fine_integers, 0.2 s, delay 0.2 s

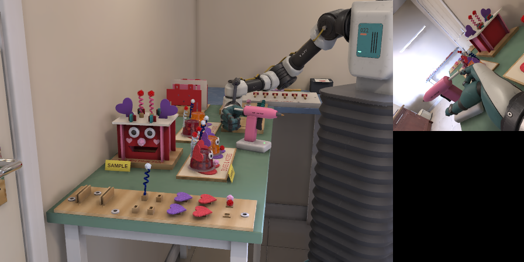R 417 -213 96, 2 99 -10, 100 -2 5, 70, tips 15 -11 123, 16 103 125, 6 46 84, -10 40 79, -21 37 83. Base. Camera 1346 811 434, -56 -78 -27, -81 58 0
41690,-21332,9583,-12762,-13063,-12119,6999,1462,-1069,12330,1556,10301,12464,577,4559,8447,-1006,4033,7888,-2123,3750,8287,0,0,0

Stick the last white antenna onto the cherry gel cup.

42049,-22327,9998,-13055,-13232,-11927,6544,1528,-617,12403,1516,9618,12520,621,4350,7454,-998,4024,6680,-2092,3876,6065,-12,7,0
